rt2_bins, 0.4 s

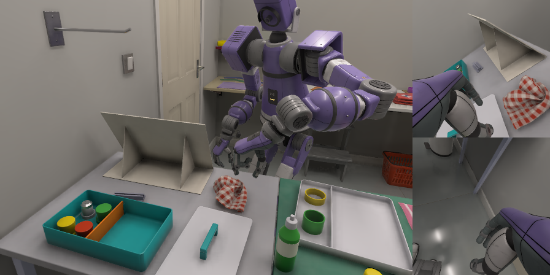R 139 -178 684, -37 15 -92, 84 -36 -40, 30, tips 15 24 124, 21 69 126, 4 69 125, -12 70 122. L 529 283 984, 1 0 -100, -59 81 0, 23, tips 15 -20 124, 15 -74 125, 7 -43 74, -10 -40 66. Base. Camera 1068 724 1388, -60 -69 -40, -76 65 2

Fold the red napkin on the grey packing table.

0 128 128 128 128 128 128 175 128 128 128 128 128 128 128 128 128 128 128 128 128 128 128 128 128 128 191 128 128 128 128 128 128 128 128 128 128 128 128 74 150 137
